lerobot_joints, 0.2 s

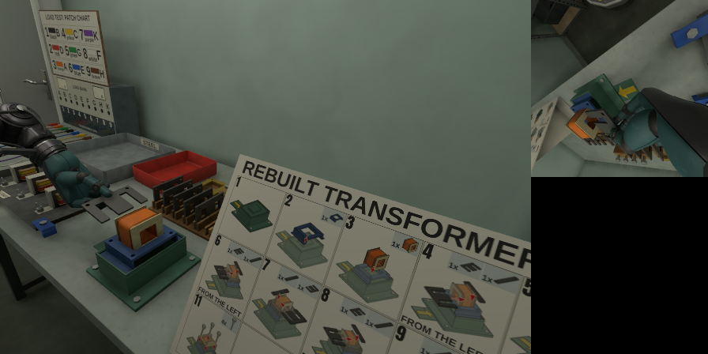R joints -13 85 91 -52 -82 -89, 656 -63 116, 32 -95 -2, 1 3 -100, 0, tips 16 40 121, 23 56 121, 6 54 122, -8 29 64, -17 31 57. Torso joints 633. Base. Camera 416 -563 402, 79 45 -42, 53 -84 8
{"j1.pos": -12.9, "j2.pos": 84.9, "j3.pos": 91.2, "j4.pos": -51.9, "j5.pos": -81.5, "j6.pos": -88.7, "grip.pos": 0, "thumb_x.pos": 15.5, "thumb_y.pos": 39.6, "thumb_z.pos": 121.5, "index_x.pos": 23.4, "index_y.pos": 55.6, "index_z.pos": 121.4, "middle_x.pos": 5.7, "middle_y.pos": 54.4, "middle_z.pos": 122.2, "ring_x.pos": -7.8, "ring_y.pos": 28.9, "ring_z.pos": 64.4, "little_x.pos": -16.9, "little_y.pos": 31.0, "little_z.pos": 56.6, "t1.pos": 633.0, "forward.pos": 0.0, "left.pos": 0.0, "turn_left.pos": 0.0}

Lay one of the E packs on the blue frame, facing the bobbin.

{"j1.pos": -13.0, "j2.pos": 82.5, "j3.pos": 89.5, "j4.pos": -53.5, "j5.pos": -80.7, "j6.pos": -86.6, "grip.pos": 0, "thumb_x.pos": 17.0, "thumb_y.pos": 54.1, "thumb_z.pos": 114.8, "index_x.pos": 22.1, "index_y.pos": 48.6, "index_z.pos": 119.1, "middle_x.pos": 5.6, "middle_y.pos": 47.4, "middle_z.pos": 119.6, "ring_x.pos": -8.1, "ring_y.pos": 29.2, "ring_z.pos": 63.0, "little_x.pos": -16.3, "little_y.pos": 31.0, "little_z.pos": 57.4, "t1.pos": 633.1, "forward.pos": -0.1, "left.pos": -0.1, "turn_left.pos": 0.0}
